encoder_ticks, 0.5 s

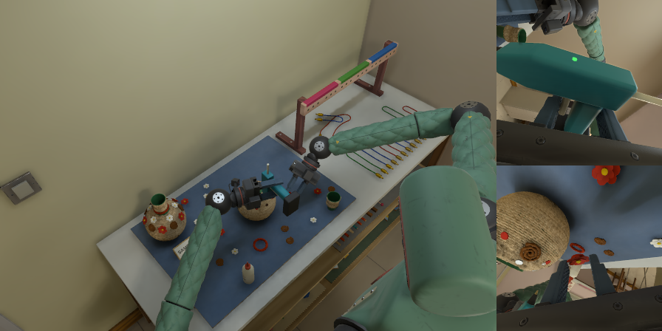R joints 66 68 -92 110 -54 46 -126, 639 -266 893, -5 77 -63, -66 -50 -56, 31. L joints 44 26 -58 104 131 -56 20, 605 -159 1058, -44 -90 0, 3 -2 100, 46. Torso joints 757. Base. Camera 53 427 2083, 51 -42 -75, -67 -74 -4
2796,2822,1003,3298,1435,2568,618,31,2548,2339,1383,3236,3533,1413,2273,46,757,0,0,2048

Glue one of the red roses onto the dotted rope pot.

2676,2844,1120,3320,1597,2442,341,30,2544,2347,1388,3246,3537,1410,2275,45,757,0,0,2048
